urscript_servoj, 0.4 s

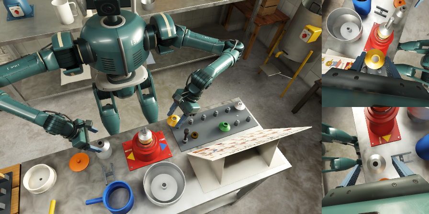R joints 109 73 -124 126 -73 51 -48, 347 -201 120, 1 49 -87, 100 0 0, 92. L joints 80 56 -72 117 -80 74 -22, 415 129 211, 7 -48 -87, -99 -15 0, 54. Torso joints 413. Base. Camera 844 -93 926, -57 21 -80, 35 94 1
servoj([1.9022, 1.2686, -2.1690, 2.2041, -1.2726, 0.8972, -0.8315]) # right
rq_move(42) # right
servoj([1.3973, 0.9775, -1.2593, 2.0481, -1.3960, 1.2891, -0.3786]) # left
rq_move(130) # left
set_torso([0.413])
set_base([0.000, 0.000, 0.0000])

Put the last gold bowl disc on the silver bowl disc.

servoj([1.8923, 1.2653, -2.1745, 2.2012, -1.2800, 0.8850, -0.8345]) # right
servoj([1.4696, 0.6953, -1.2795, 1.9711, -1.4251, 1.3094, -0.2589]) # left
rq_move(151) # left
set_torso([0.417])
set_base([0.000, 0.000, 0.0001])
